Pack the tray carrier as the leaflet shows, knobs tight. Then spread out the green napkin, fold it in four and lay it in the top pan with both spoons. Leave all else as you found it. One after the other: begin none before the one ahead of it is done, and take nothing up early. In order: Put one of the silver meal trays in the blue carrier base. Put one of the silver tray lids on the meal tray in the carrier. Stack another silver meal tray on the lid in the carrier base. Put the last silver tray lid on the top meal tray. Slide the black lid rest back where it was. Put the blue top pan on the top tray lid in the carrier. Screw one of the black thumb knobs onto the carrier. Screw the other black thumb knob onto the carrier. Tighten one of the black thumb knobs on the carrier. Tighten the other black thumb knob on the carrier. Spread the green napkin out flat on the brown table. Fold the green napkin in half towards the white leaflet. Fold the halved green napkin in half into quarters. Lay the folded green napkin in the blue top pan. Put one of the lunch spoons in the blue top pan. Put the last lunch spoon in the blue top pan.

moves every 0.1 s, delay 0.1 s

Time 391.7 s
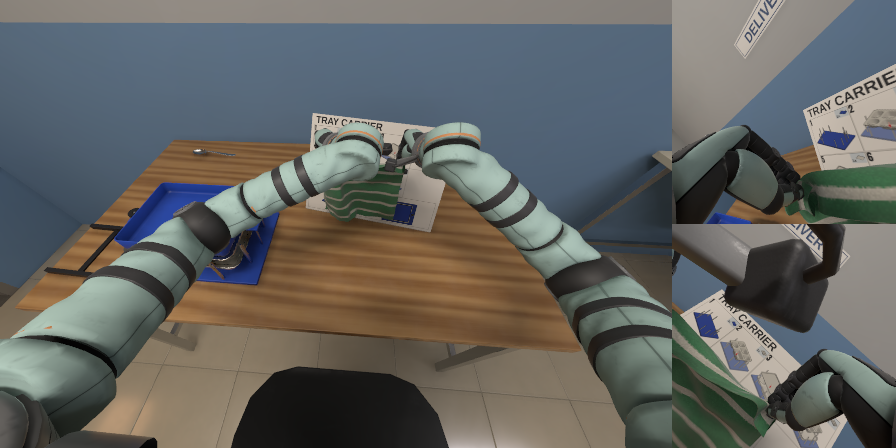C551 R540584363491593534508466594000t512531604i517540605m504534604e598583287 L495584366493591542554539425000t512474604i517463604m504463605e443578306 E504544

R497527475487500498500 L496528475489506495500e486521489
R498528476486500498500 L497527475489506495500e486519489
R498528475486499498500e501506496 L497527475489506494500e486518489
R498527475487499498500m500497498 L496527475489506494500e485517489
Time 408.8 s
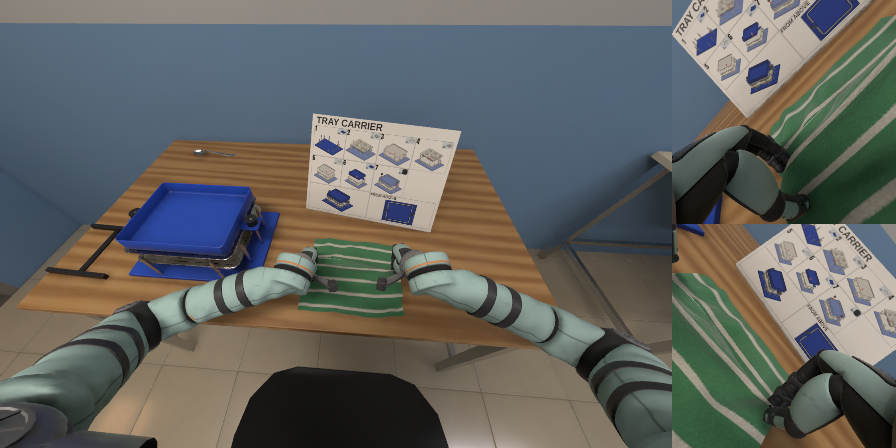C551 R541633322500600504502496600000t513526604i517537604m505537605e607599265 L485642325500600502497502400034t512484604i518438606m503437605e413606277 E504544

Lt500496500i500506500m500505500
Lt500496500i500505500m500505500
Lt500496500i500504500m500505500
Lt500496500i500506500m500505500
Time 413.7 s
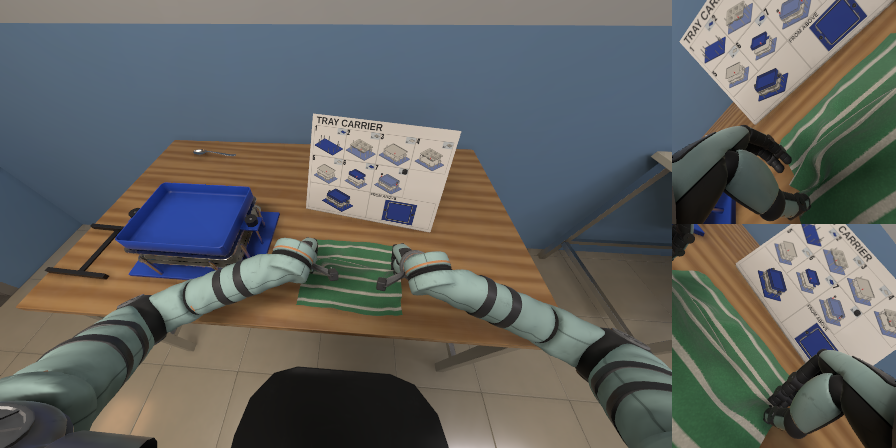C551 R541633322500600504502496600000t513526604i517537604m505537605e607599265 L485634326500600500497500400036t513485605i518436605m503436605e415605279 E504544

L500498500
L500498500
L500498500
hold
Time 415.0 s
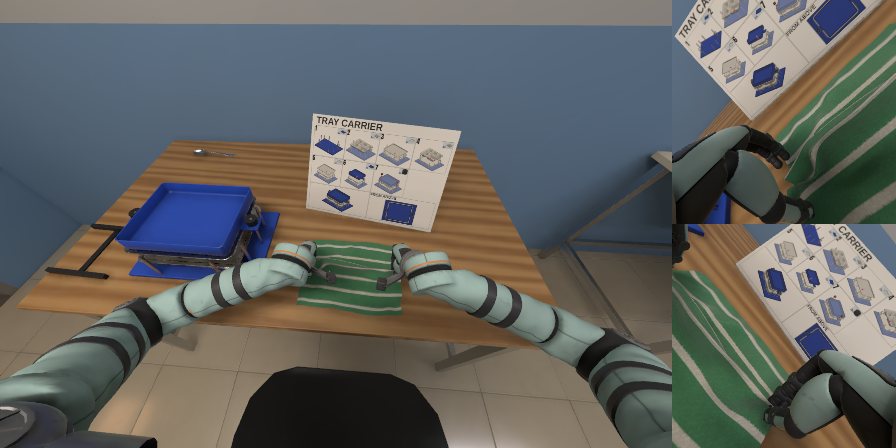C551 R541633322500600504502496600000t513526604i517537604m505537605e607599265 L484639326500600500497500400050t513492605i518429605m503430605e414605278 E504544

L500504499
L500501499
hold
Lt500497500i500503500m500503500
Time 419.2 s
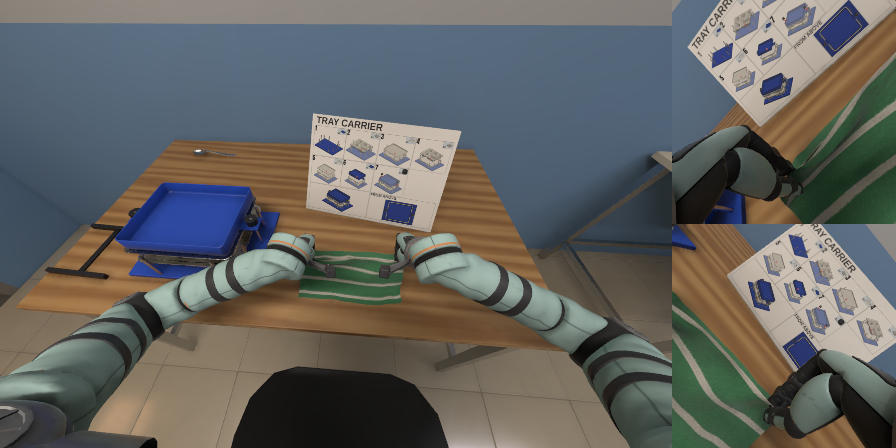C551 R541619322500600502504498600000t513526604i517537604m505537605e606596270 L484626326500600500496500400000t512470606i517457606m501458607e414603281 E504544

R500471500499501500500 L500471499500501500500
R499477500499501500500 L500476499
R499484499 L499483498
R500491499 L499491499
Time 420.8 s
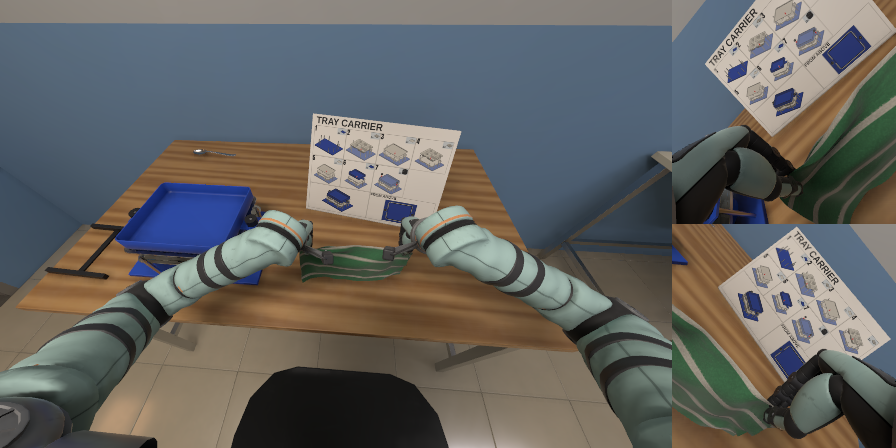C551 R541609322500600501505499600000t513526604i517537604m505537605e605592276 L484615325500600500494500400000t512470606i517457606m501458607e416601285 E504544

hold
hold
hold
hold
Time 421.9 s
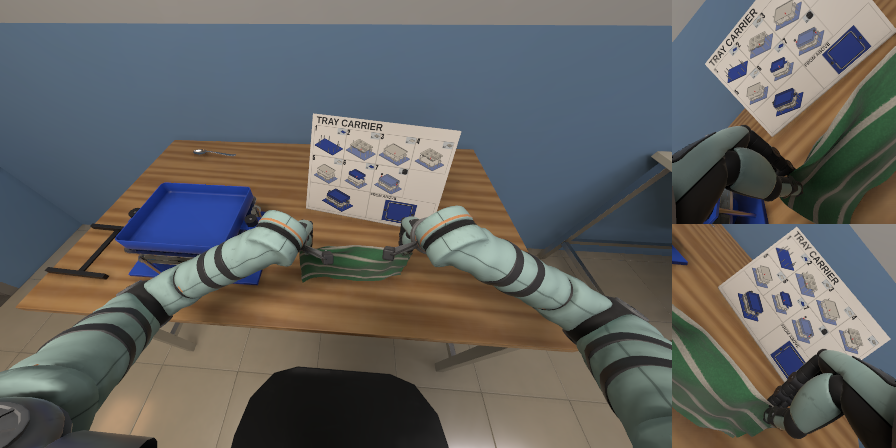C551 R541608322500600501505499600000t513526604i517537604m505537605e605592275 L484615325500600500494500400000t512470606i517457606m501458607e416601285 E504544

R499496485 L499496485
R498495477 L498495477
R498494472 L498494472
R498494475 L498494475
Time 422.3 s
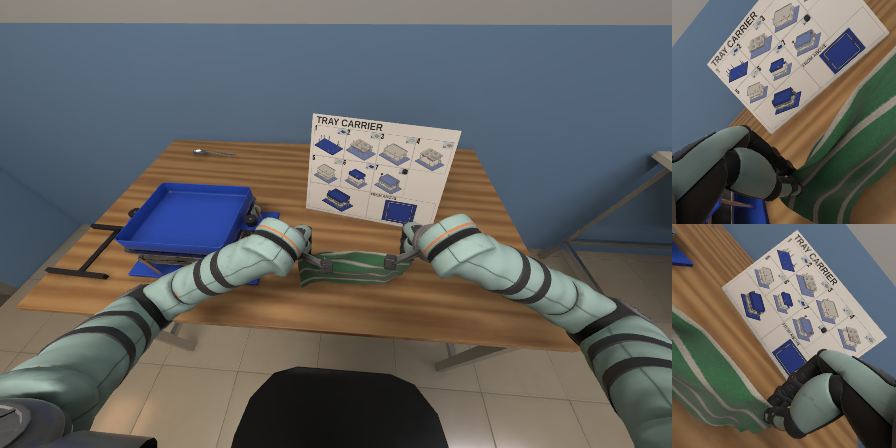C551 R540607315500600501505499600000t513526604i517537604m505537605e607591275 L484614318500600500494500400000t512470606i517457606m501458607e416603282 E504544

R499496482499500500500 L499495483
R500499496 L500499495
R500502509 L501502506
R500505519 L501504515
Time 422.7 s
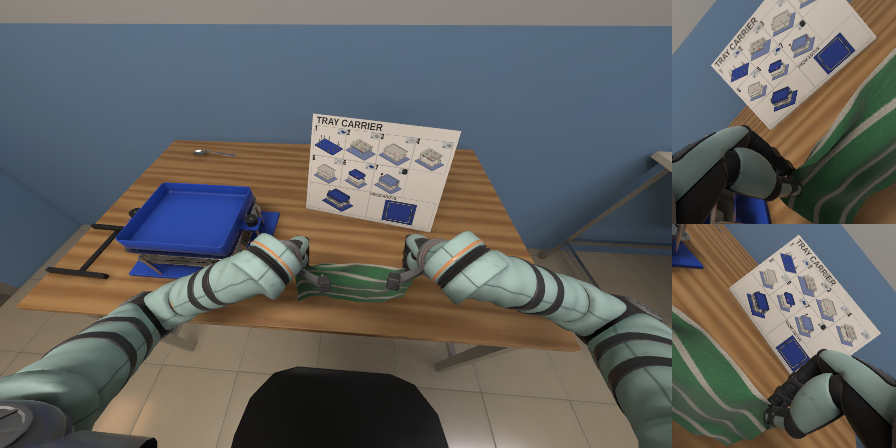C551 R540607311500600500505500600000t513526604i517537604m505537605e607591275 L484613313500600500494500400000t512470606i517457606m501458607e417604281 E504544

R501508525 L501506520
R502510527499500500500 L501508522
R502511527 L501509523499500500500
R501513528498500500500 L501510523498500500500
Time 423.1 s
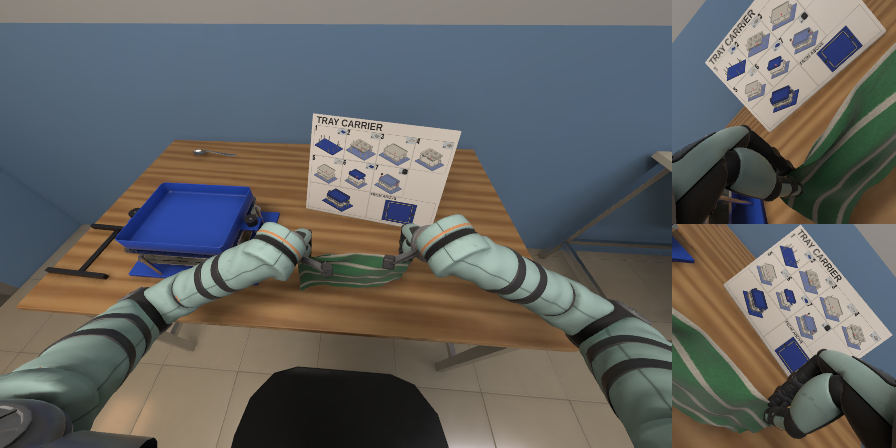C551 R541611322500600498505502600000t513526604i517537604m505537605e605593275 L484617322500600499494499400000t512470606i517457606m501458607e416602283 E504544

R501515529497500501500 L501512524497500500500
R502517529496500501500 L502514524496500500500
R502519527495500500500 L502515523495500500500
R502521524494500500500 L501516521494500500500
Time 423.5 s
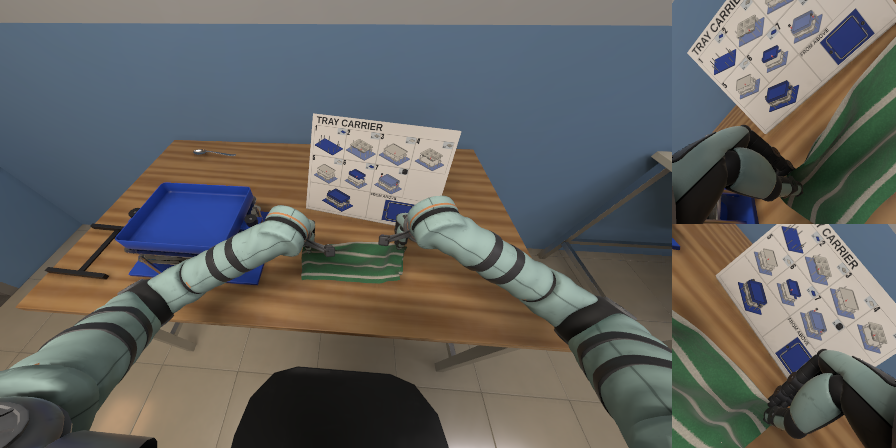C551 R541619334499600492506508600000t513526604i517537604m505537605e601593277 L485624333499600493494493400000t512470606i517457606m501458607e418600286 E504544

R501522522494500501500 L501517520493500500500
R501523520493500501500 L501519518493500500500
R501524519493500501500 L501519517492500500500
R501523518494500501500i498489494 L501518515493500500500
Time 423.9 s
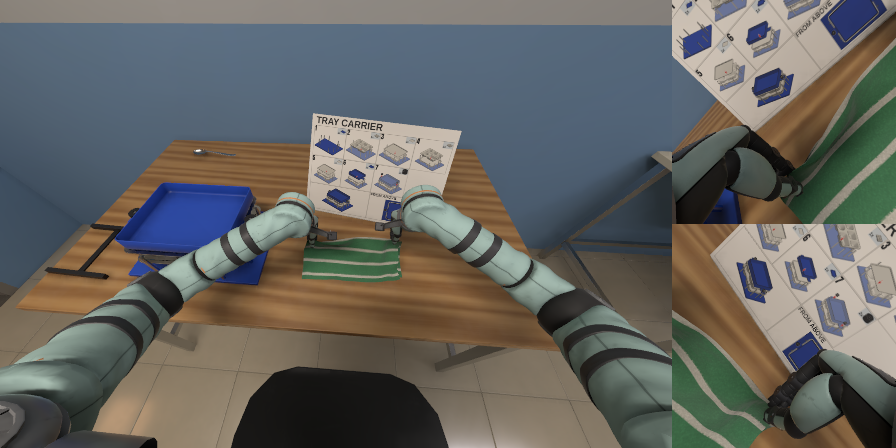C551 R542630344499598481505519598000t513526604i517537604m505537605e596594281 L485632342499598481494481402000t512470606i517457606m501458607e422598289 E504544

R501521516495500500500 L501515513495500500500
R501516513497500500500 L501512511497500500500
R500512511 L501509510
R500510509 L500506508
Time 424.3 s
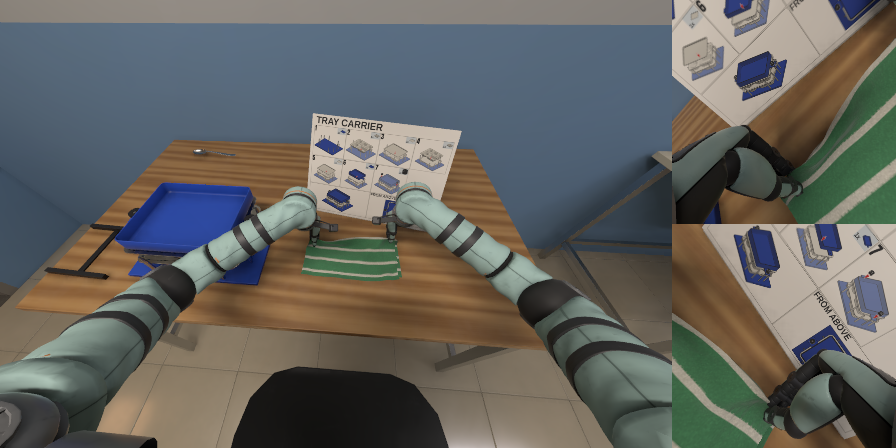C551 R542639351498596474505526596000t513526604i518537604m506538605e591594283 L486639348499596474494474404000t512470606i517457606m501458607e426598291 E504544

R500507507i498490495m499494496 L500505505t503474490
R500503504t501512496i499496498m498500498 L500502503t502482494i500507497m502504497
R500500502t500503499i500512502m499511500 L500500502t501499498i501493500m502491499
R500499501t500496501i500518502m500515501 Lt501511498i500484500m501484499
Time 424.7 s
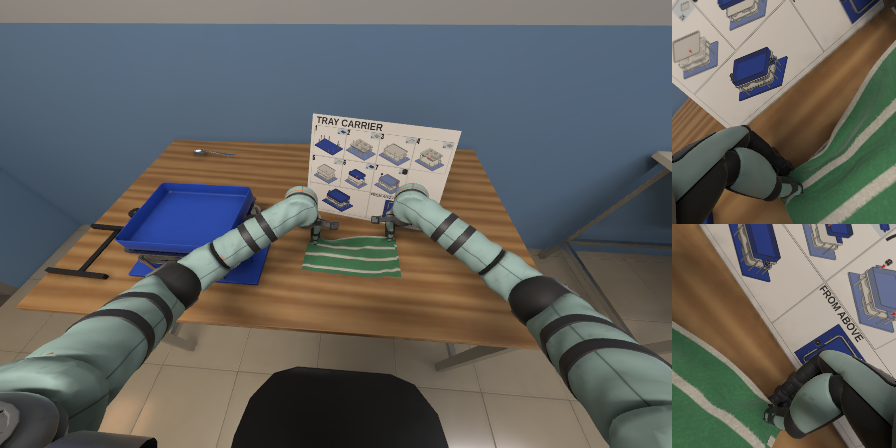C551 R542642354498597474505526596000t513526604i518538604m504539605e589594285 L486641351499597474494474404000t512470606i518457606m502457607e427597292 E504544

R500499501t500493501i500518502m500518501 L500500501t501514499i500481499m501483499
R500498501t500493501i500514500m500512500 L500499501t500514499i500484499m501489499
R500499502i500512500m500509500 L499500502t500507500i500486499m501489499
R500500503t500499500i500510500m500506500 L499500503t500502500i500489500m501491500
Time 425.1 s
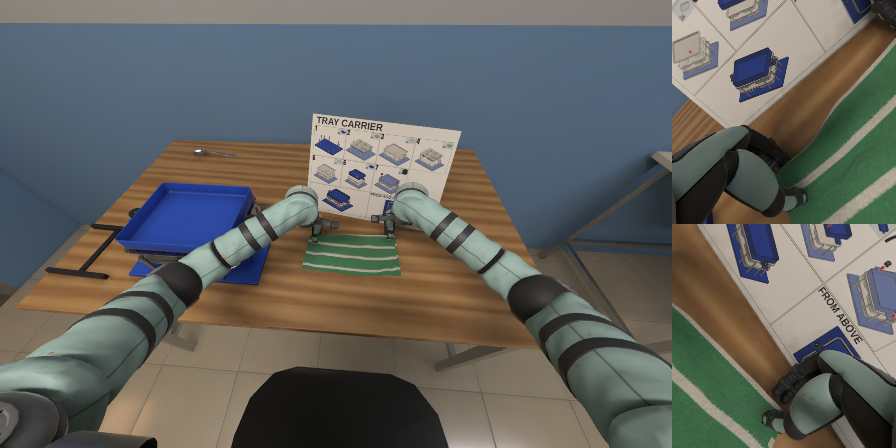C551 R542641355498597475505526597021t513521604i518554605m504556605e588594285 L486641352499597474494474404028t513482604i518442604m503442605e428597293 E504544

R500500503i500508500 L500500503i500490500
R501500502 L500500503i500492501m500495501
R501500502i500506501 L500500503
R501496504 L500499504
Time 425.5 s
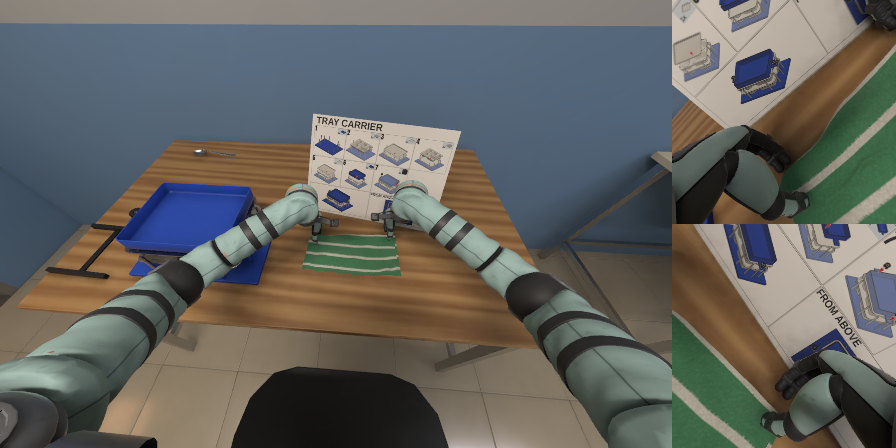C551 R542641357498597475505526597026t513521604i518559604m504559605e588593286 L486641353499597474494474404034t513483604i518437604m504436604e428597294 E504544

R500491505i500504502m499501501 L500496504i500495502
R501484506500499500500i500500501m500499501 L499488506m500499502
R503479504501497500500i500495500 L499481506500501500500i500499501m500503501
R506479496502493501500m500498500 L496477501502505500500i500505500m500504500
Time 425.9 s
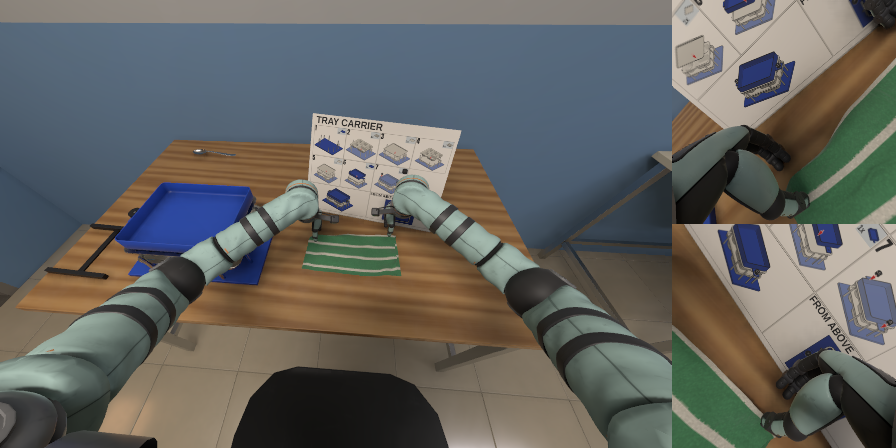C551 R543637358498597474504526597028t513521604i518563606m503560606e588590287 L486638355499597474494474404038t513483604i518432606m504434606e429594295 E504544

R508481489504489501500 L492475495503510499500i500506500m500504499
R511482484505486501500i500498500 L489474490504514498500i500505500
R513482482505484502500 L487474489505516497500
R513482481505483502500 L487474488505517497500
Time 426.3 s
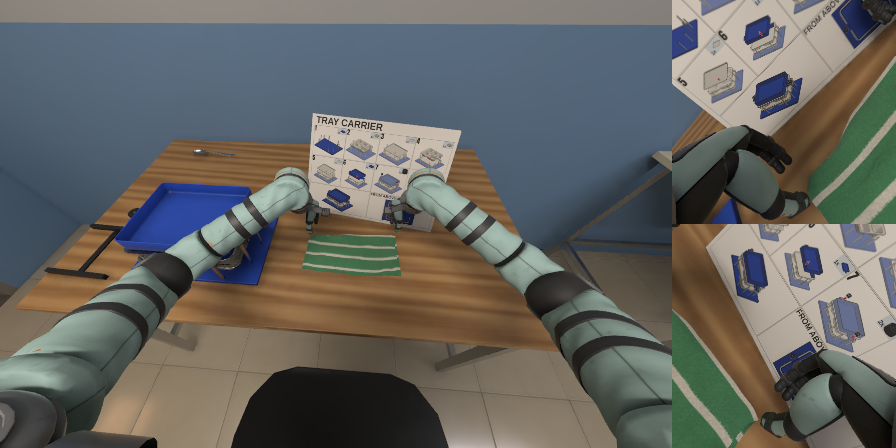C551 R546630355501598480489520597025t513521604i518558605m503558606e596590284 L483629354497598479481479404033t513483604i518437606m504438605e422593294 E504544

R513482482505483502500 L486474488505517497500
R513482482505483502500 L486474488505517497500
R513482481505483502500 L486474488505517497500
R514483481505484502500 L486473487505518498500
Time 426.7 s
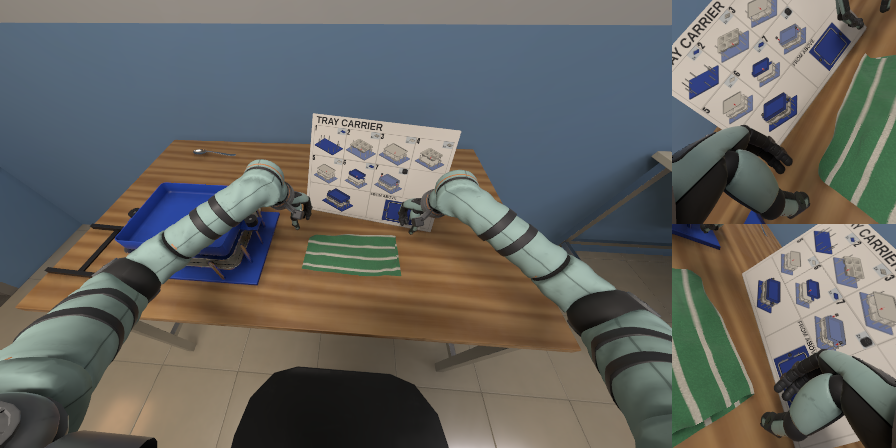C551 R553622347502599490461510591025t513521604i518558605m503558606e610588274 L476617349497599489452489413032t513483604i518438606m504438605e408589289 E504544

R514483482505484502500 L486474487505517498500
R513483483504484502500 L487476489504516497500
R511485485504486502500 L488478490504515498500
R508489489503490501500 L491484492503511499500
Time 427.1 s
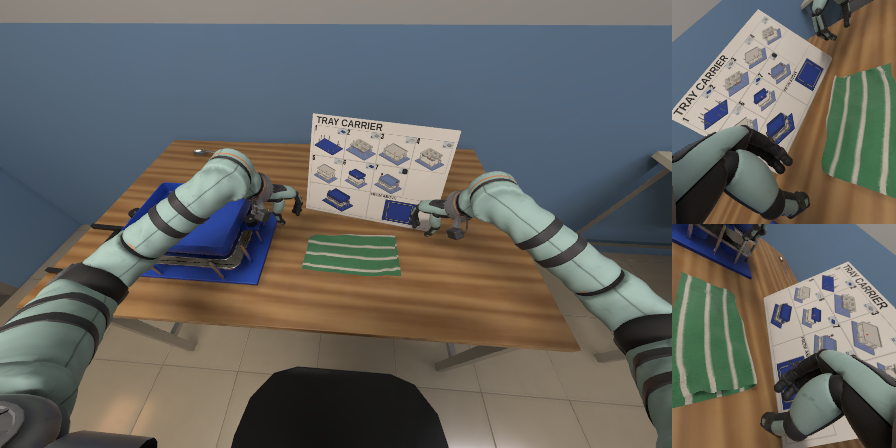C551 R559615340500600498439502580025t513521604i518558605m503558606e619585266 L471606344499600497431497427032t513483604i518438606m504438605e399585286 E504544

R505493493501494500500 L495489495501506499500
R502496497500497500500 L497494498500502499500
hold
L500499499500500500500
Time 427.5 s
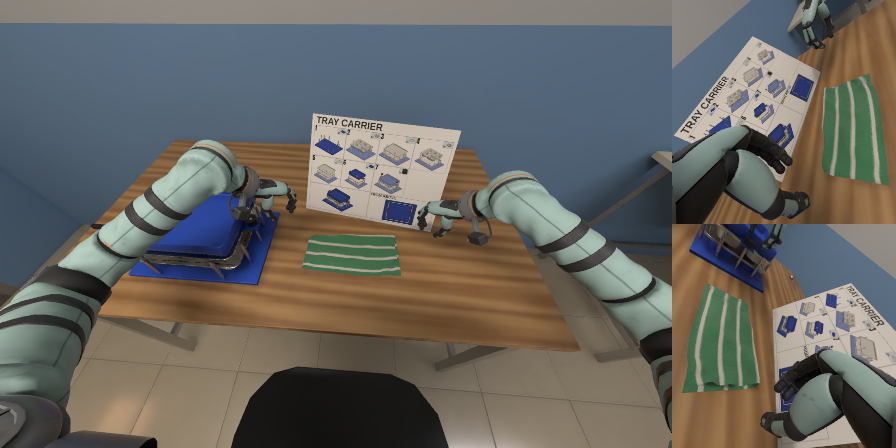C551 R561612337500600500433500574025t513521604i518558605m503558606e621584264 L469602343500600500426500433032t513483604i518438606m504438605e397584285 E504544

L500499499
Lt500503500i500497500m500497500
L504501498500502500500t500508500i500492500m500491500
L509503498500505500500t500514500i500487500m500486500
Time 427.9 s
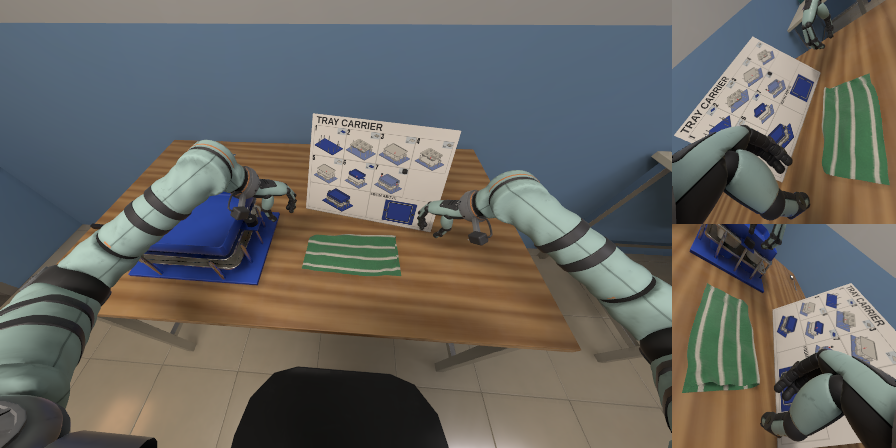C551 R561612337500600500433500574025t513521604i518558605m503558606e621584264 L469603342500600500425500434038t513486605i518435606m504435605e398584285 E504544

L516507498500509500500t500513500i500487500m500487500
L523511497500512499500
L529514495501514499500
L532515495501516499500
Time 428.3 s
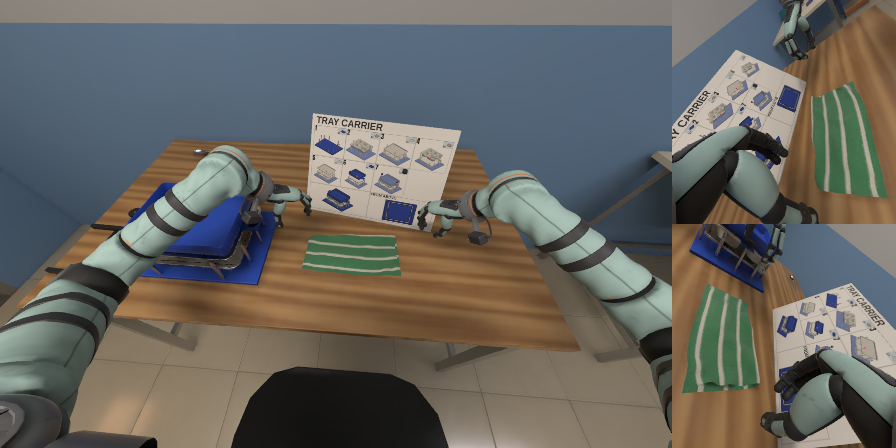C551 R561612337500600500433500574025t513521604i518558605m503558606e621584264 L479608341501600500415501448063t513498605i518422606m504422605e404588288 E504544

L533515495500517500500
L533515495500517500500
L532515495501517499500e529512507
L532515495501517499500e531512506
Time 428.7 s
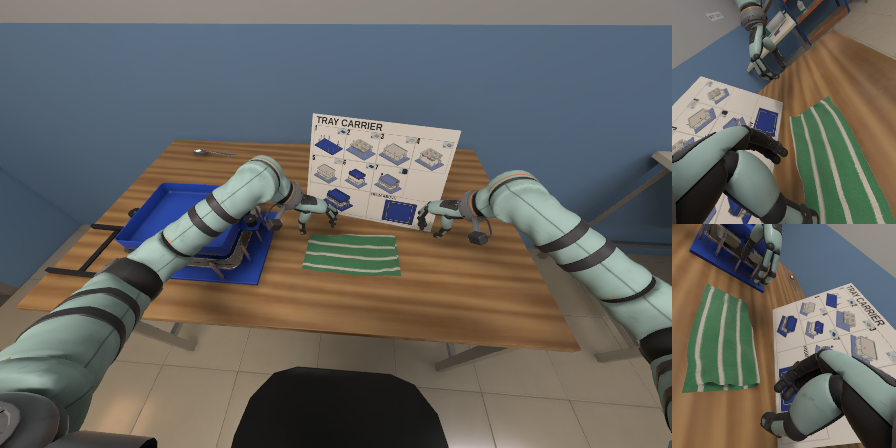C551 R560612337500600500433500574025t513521604i518558605m503558606e620584264 L494615340501600500404501472064t513499605i518422606m504422605e416592292 E504544

L532516495501517499500
L532516496501516499500
L530517496500515499500
L525519496500513499500
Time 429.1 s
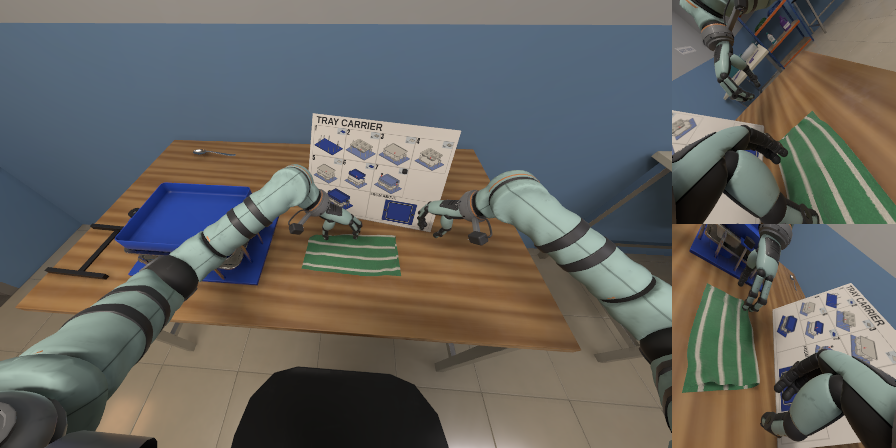C551 R560612337500600500433500574025t513521604i518558605m503558606e620584264 L508624339502600500400502497064t513499605i518422606m504422605e429595295 E504544

L516522497501509499500
L507525498501504500500
L502525498
L500524498
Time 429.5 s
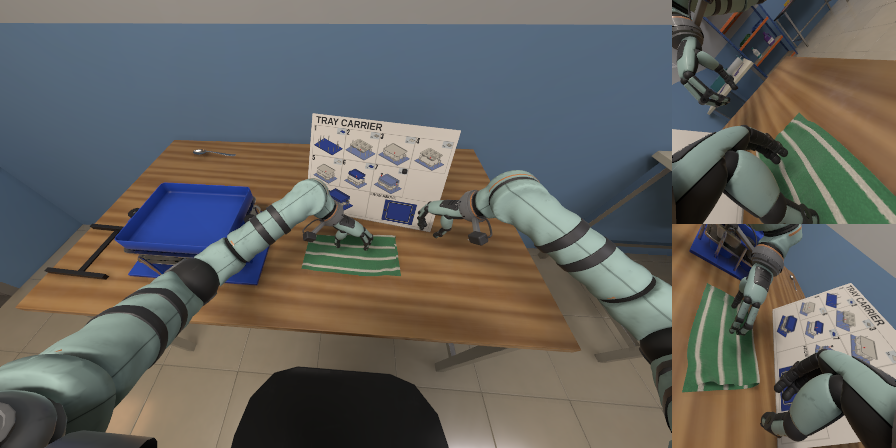C551 R560612337500600500433500574025t513521604i518558605m503558606e620584264 L513633338502600500400502506064t513499605i518422606m504422605e435597294 E504544

L499518499
L499512499
L499508499
L499506499
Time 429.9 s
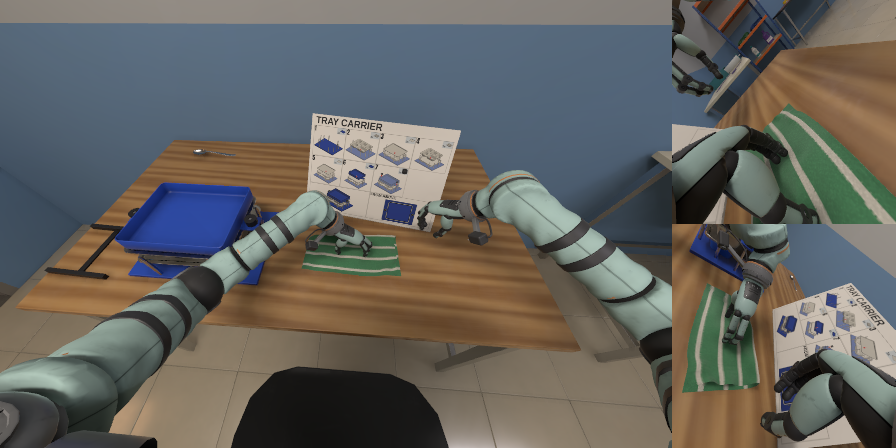C551 R560612337500600500433500574025t513521604i518558605m503558606e620584264 L513642338502600500400502506064t513499605i518422606m504422605e437601291 E504544

L499503499
hold
Lt500495500i500503499m500505500
hold
